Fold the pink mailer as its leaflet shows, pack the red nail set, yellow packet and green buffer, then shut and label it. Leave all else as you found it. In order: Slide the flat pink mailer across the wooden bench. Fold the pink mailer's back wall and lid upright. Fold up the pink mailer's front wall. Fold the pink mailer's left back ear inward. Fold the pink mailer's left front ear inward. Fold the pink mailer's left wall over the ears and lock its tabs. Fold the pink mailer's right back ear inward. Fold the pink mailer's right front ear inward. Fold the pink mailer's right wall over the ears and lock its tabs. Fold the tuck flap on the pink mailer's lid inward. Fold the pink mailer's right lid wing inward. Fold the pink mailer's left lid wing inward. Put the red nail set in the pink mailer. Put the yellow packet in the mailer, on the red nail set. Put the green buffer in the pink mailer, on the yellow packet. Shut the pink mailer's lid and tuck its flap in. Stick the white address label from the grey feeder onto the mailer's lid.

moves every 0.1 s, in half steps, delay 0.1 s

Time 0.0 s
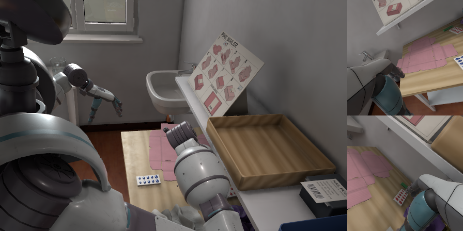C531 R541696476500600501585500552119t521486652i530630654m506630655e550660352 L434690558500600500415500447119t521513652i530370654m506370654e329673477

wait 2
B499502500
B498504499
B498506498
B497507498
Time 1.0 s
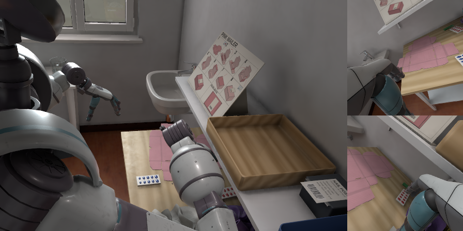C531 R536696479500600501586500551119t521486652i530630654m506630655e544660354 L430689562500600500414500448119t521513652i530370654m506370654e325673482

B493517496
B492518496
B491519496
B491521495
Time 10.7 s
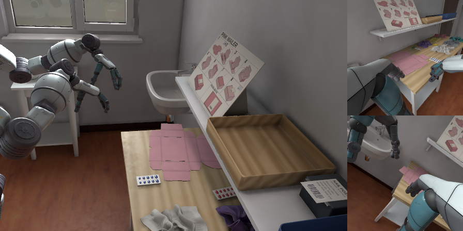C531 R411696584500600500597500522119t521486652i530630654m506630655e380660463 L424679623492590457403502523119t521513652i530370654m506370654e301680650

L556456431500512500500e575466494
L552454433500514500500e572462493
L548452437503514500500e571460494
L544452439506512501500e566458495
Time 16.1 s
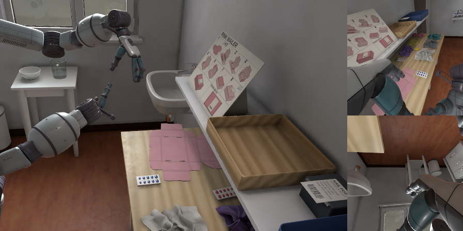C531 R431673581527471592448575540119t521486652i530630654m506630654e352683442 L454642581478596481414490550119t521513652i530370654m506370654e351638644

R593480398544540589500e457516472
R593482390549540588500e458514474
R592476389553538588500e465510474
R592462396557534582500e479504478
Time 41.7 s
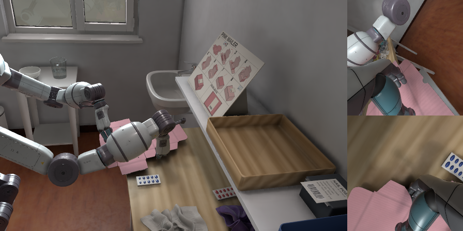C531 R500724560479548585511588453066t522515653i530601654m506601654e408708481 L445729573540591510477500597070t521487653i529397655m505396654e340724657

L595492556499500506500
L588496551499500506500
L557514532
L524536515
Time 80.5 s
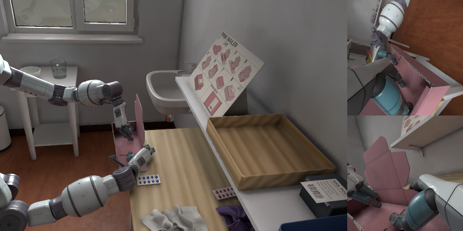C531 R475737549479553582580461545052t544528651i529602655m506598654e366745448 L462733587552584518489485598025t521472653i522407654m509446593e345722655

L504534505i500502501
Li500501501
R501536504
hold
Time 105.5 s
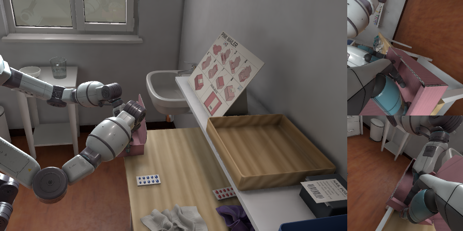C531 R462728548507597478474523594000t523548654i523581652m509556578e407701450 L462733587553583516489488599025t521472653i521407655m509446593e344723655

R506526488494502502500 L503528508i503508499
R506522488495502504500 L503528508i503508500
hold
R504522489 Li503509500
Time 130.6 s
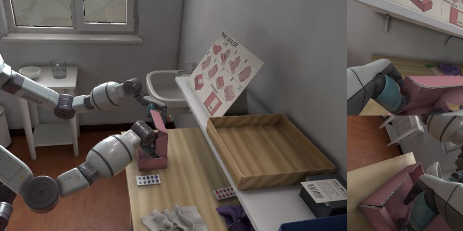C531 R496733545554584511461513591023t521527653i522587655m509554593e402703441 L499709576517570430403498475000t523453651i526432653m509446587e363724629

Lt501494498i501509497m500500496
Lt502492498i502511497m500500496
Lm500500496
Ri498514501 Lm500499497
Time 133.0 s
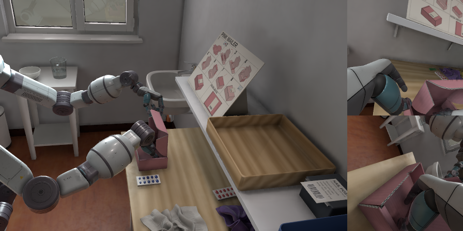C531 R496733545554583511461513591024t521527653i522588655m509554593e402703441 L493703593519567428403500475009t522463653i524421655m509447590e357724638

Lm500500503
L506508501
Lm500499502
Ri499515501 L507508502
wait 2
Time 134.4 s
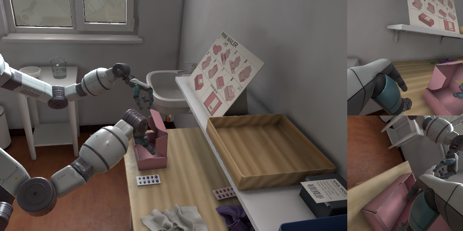C531 R486715537554584509460515591050t521511653i521609654m509554593e400697431 L474704620515581443402518499010t522463653i524421655m509445593e340722659

R505480394i500499500 L434502585547546472500
R503486380504502502500i500499500e457480420 L431500584550546473500
R494482379507506500500e447480412 L428500581550548473500
R478480381510512500500e433484408 L426500581551550472500
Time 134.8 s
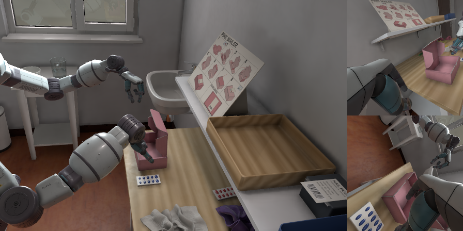C531 R486711513554583511462513592053t521508653i521608655m509554593e392693414 L459705639519593470413530540010t522463653i524421655m509445593e328716672

R465480386516514501500e420484403 L428502584550548470500
R459480386518516501500 L427502582550548473500
R461482394516514501500 L427504582550548473500
R476488435508508501500 L425504584550546473500
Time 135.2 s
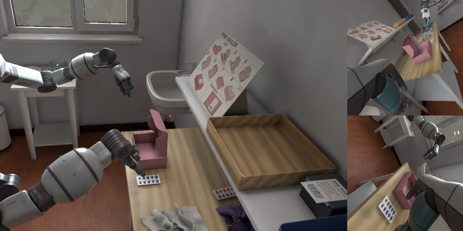C531 R478706489555582515472502596053t521508653i521608655m509554593e373688393 L444705657534594497441524577010t522463653i524421655m509445593e313710683

R494498479 L426508585546544475500
L429508588545542476500
R502504503 L434510582539538478500
R500500500500500500500 L457504550525524486500
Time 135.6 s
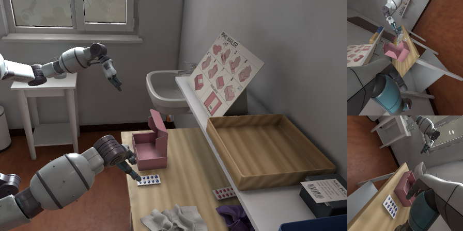C531 R478706486555582515473500596053t521508653i521608655m509554593e371688391 L429706676553584514470504595010t522463653i524421655m509445593e294705691

R499500498 L483500518
hold
hold
hold
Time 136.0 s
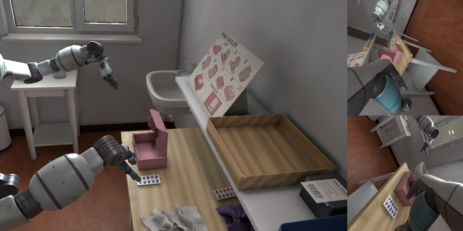C531 R478706486555582515473500596053t521508653i521608655m509554593e371688391 L427706678555582515474500596010t522463653i524421655m509445593e292704691

hold
R497498500 L497498500
R497496500 L494498499
R496496501 L494498499
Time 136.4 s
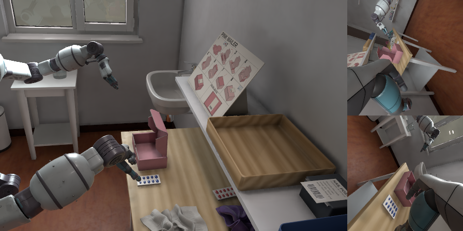C531 R477705486555582515473500596053t521508653i521608655m509554593e371687391 L426705678555582515474500596010t522463653i524421655m509445593e292703691

R496496501
hold
L500500500
R500502500
hold
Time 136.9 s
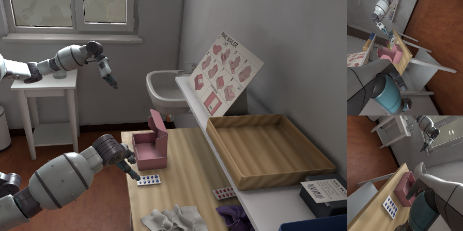C531 R477705486555582515473500596053t521508653i521608655m509554593e371687390 L426705678555582515474500596010t522463653i524421655m509445593e291703692

B501498500
B503494500
B505489500
B506485500
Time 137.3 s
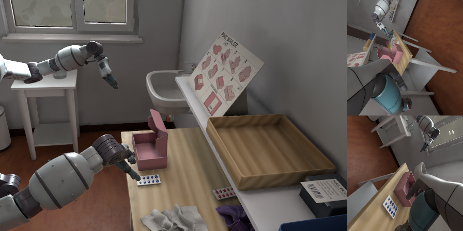C531 R478705485555582515473500596053t521508653i521608655m509554593e372687388 L427705677555582515474500596010t522463653i524421655m509445593e293703690

B508482500
B509478500
B511475500
B512472501
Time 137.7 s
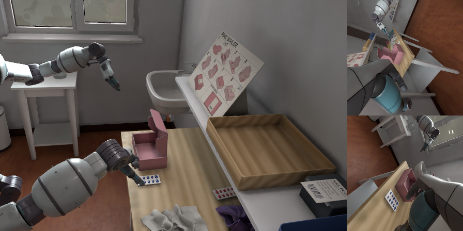C531 R482705479555582515473500596053t521508653i521608655m509554593e376687383 L432705671555582515474500596010t522463653i524421655m509445593e297703684

B513469501
B514467500
B515465500
B516463500
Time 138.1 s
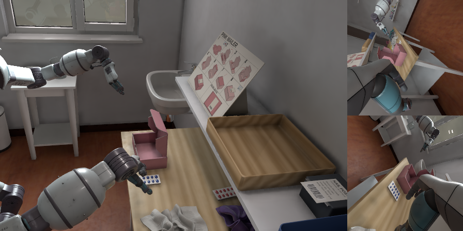C531 R492705466555582515473500596053t521508653i521608655m509554593e387687368 L441705657555582515474500596010t522463653i524421655m509445593e308703669

B517462501
B517462500
B516462500
B516462500
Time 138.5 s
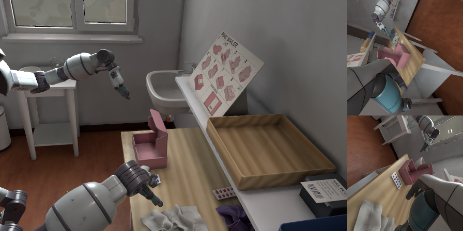C531 R503705451555582515473500596053t521508653i521608655m509554593e398687353 L452705643555582515473500596010t522463653i524421655m509445593e318703654

B516462501
B516463501
B515465500
B514468500
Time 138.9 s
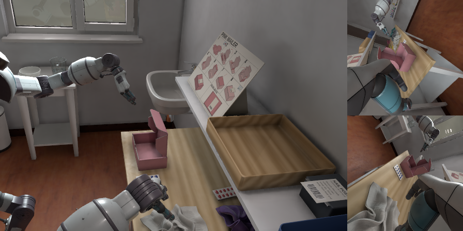C531 R513705437555582515473500596053t521508653i521608655m509554593e408687340 L462705629555582515473500596010t522463653i524421655m509445593e328703640

B513470500
B512472501
B511475500
B509479500
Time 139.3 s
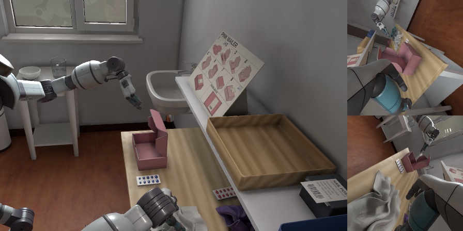C531 R521705426555582515473500596053t521508653i521608655m509554593e416687329 L470705618555582515473500596010t522463653i524421655m509445593e336703630

B508483500
B506486501
B504490500
B502494500
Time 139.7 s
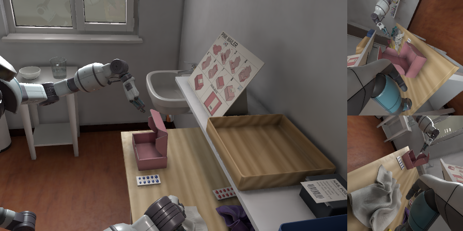C531 R526705420555582515473500596053t521508653i521608655m509554593e420687324 L474705612555582515473500596010t522463653i524421655m509445593e340703624

hold
hold
hold
hold
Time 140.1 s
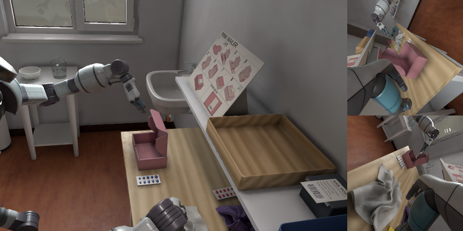C531 R526705419555582515473500596053t521508653i521608655m509554593e421687323 L475705611555582515473500596010t522463653i524421655m509445593e340703624

hold
R519516548502498496500
R536530598503496490500
R545540624503496490500
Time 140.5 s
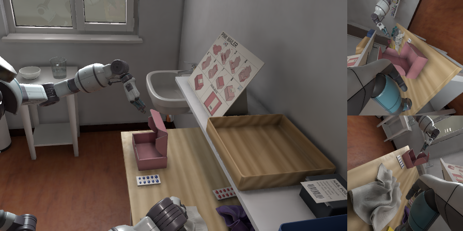C531 R529707426556581517472500596053t521508653i521608655m509554593e426692330 L474705611555582515473500596010t522463653i524421655m509445593e340703624

R547536622503498490500
R543536620503498488500e554542582
R542536619505496486500e548538581
R543536620503496488500
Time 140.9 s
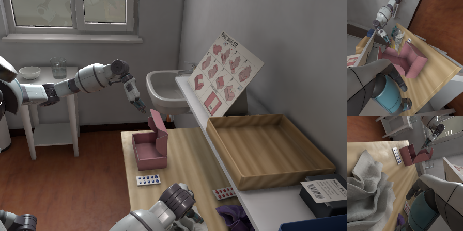C531 R539715452562576520470500595053t521508653i521608655m509554593e438702348 L475705611555582515473500596010t522463653i524421655m509445593e340703624

R543536620503496488500
R546534618503496488500
R551532612504498489500
R567524590504498492500
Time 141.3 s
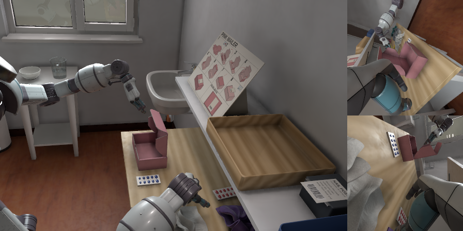C531 R548723477566571523467500594053t521508653i521608655m509554593e447708368 L475705611555582515473500596010t522463653i524421655m509445593e340703624

R585516566502498493500
R602506543
R604502529
R568498514
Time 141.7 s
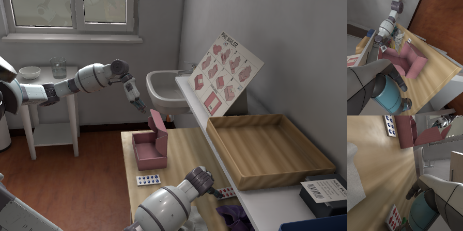C531 R567726491568569526465499594053t521508653i521608655m509554593e456705389 L475705611555582515473500596010t522463653i524421655m509445593e340703624

R524498505
R503496498
hold
hold
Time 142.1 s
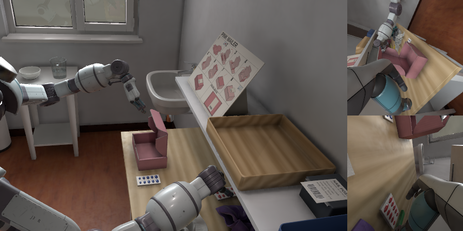C531 R573725492569568525466500594053t521508653i521608655m509554593e458704391 L475705611555582515473500596010t522463653i524421655m509445593e340703624

hold
R503502500
R503502500
hold
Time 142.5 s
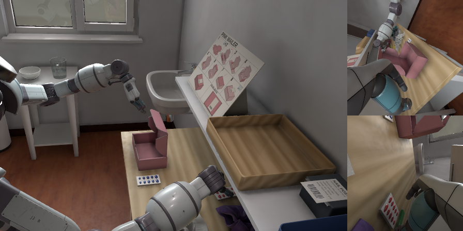C531 R573726492569568525466500594053t521508653i521608655m509554593e458704392 L475705611555582515473500596010t522463653i524421655m509445593e340703624

hold
R514520505t500502500i500498500
R526540505499498498500t500504500i500497500m500500499
R525544506t500502500i500499500m499500500
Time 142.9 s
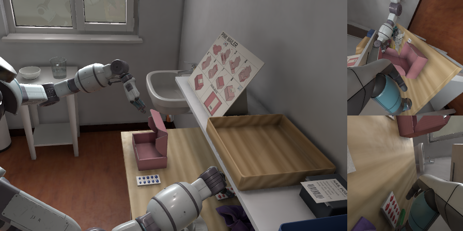C531 R576730493569568526465500594051t521509653i521607655m509555593e458704395 L475705611555582515473500596010t522463653i524421655m509445593e340703624

R517532502
R510526503500500500500t500499500
R508524501e503496510
Rm501500500
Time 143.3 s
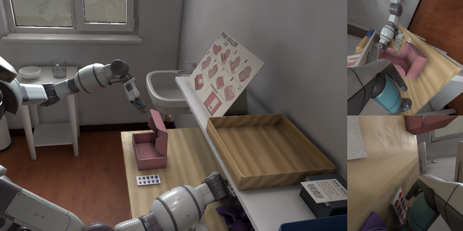C531 R579736493569568526465500594051t520510653i521607655m508554593e459704399 L475705611555582515473500596010t522463653i524421655m509445593e340703624

hold
R500506500
hold
Rt501503500i501498500
R503508500t501506500i501495500
R504508502
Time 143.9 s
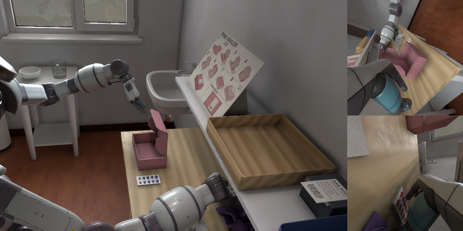C531 R579736493569568526465500594050t520510653i521607654m509555593e459704399 L475705611555582515473500596010t522463653i524421655m509445593e340703624

Rt502506500i501494500
R503508500498500501500t502505500i501494500
R502508499t502505500i501494500
Ri501494500
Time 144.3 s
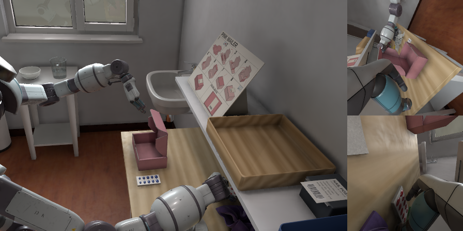C531 R580736494569568526465500594042t520516653i520602654m509555593e459704400 L475705611555582515473500596010t522463653i524421655m509445593e340703624

Rt502504500
Rt502504500i501494500
hold
Rt502504500i501494500
hold
Rt502504500
Ri500495500
hold
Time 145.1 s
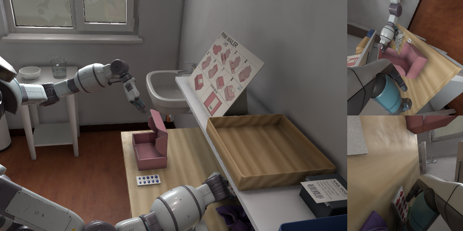C531 R580736494569568526465500594037t520520653i521599654m509555593e459704400 L475705611555582515473500596010t522463653i524421655m509445593e340703624

Rt501504500
hold
Rt501499500i501500500
Rt502502500i501495500m500500499
Rt502507499i502490499m500499496
Rt502511499i502487499
Rm500500496
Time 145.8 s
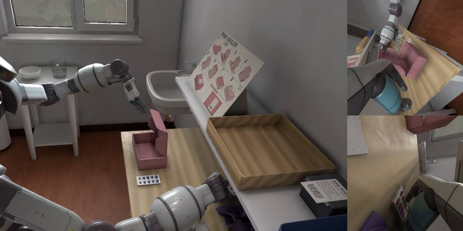C531 R580736494569568526465500594032t520523653i521597654m509554590e459704400 L475705611555582515473500596010t522463653i524421655m509445593e340703624

Rt502510499i502487499m500500496
Rt502510499m500500496
Rm500500496
Rm500500496
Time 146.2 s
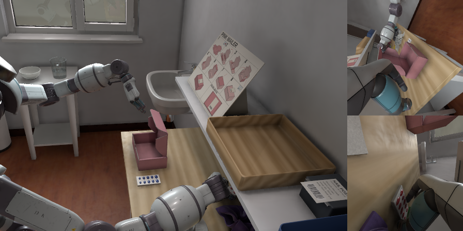C531 R580736494569568526465500594032t520523653i521597654m509554585e459704400 L475705611555582515473500596010t522463653i524421655m509445593e340703624

hold
Rt502511499i502487499m500500496
hold
hold
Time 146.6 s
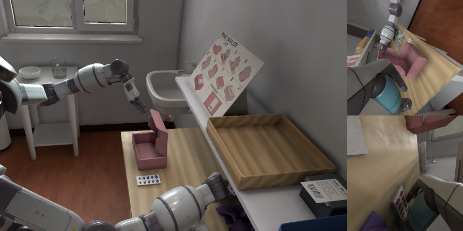C531 R580736494569568526465500594032t520524653i521597655m509554580e459704399 L475705611555582515473500596010t522463653i524421655m509445593e340703624

R502502499m500502498
R499494498
R499488498
R500482500
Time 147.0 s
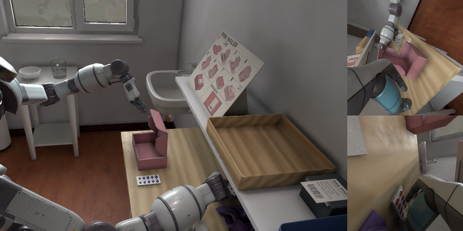C531 R580735493569568526465500594033t521523653i522596655m509556579e459703399 L475705611555582515473500596010t522463653i524421655m509445593e340703624

R498478501
R497478500
R495478496
R485476494
